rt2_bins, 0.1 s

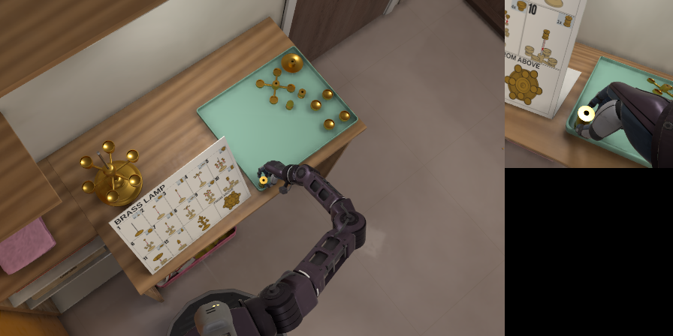R 460 -366 41, -5 42 -90, 99 12 0, 16, tips 13 19 105, 13 60 105, 5 36 62, -8 34 56, -18 33 50. Base. Camera 85 -10 1688, 25 -20 -95, -46 -88 6

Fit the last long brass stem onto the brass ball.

0 128 128 128 128 128 128 216 128 126 128 128 127 128 128 128 128 128 128 128 128 128 128 128 128 128
